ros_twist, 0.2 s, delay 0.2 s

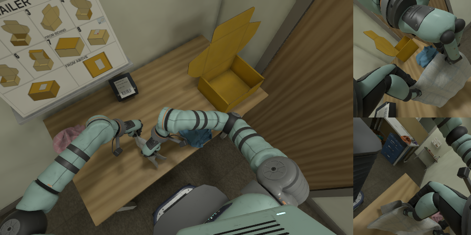R 378 -21 186, 0 0 -100, 2 100 0, 1, tips 11 26 104, 15 39 104, 3 39 104. L 485 -21 186, 0 0 -100, -6 100 0, 0, tips 14 -28 105, 20 -40 105, 4 -42 106. Base. Camera 196 24 897, 32 -28 -91, -60 -80 3

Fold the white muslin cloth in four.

right_twist: {linear: {x: 0.000, y: 0.000, z: 0.000}, angular: {x: 0.00, y: 0.00, z: 0.00}}
right_gripper: {position: 0.000}
right_thumb: {thumb_x: 0.000, thumb_y: 0.000, thumb_z: 0.000}
right_index: {index_x: 0.000, index_y: 0.000, index_z: 0.000}
right_middle: {middle_x: 0.000, middle_y: 0.000, middle_z: 0.000}
left_twist: {linear: {x: 0.001, y: -0.001, z: -0.002}, angular: {x: 0.00, y: 0.00, z: 0.00}}
left_gripper: {position: 0.000}
left_thumb: {thumb_x: 0.000, thumb_y: 0.000, thumb_z: 0.000}
left_index: {index_x: 0.000, index_y: 0.000, index_z: 0.000}
left_middle: {middle_x: 0.000, middle_y: 0.000, middle_z: 0.000}
cmd_vel: {linear: {x: 0.000, y: 0.000}, angular: {z: 0.00}}
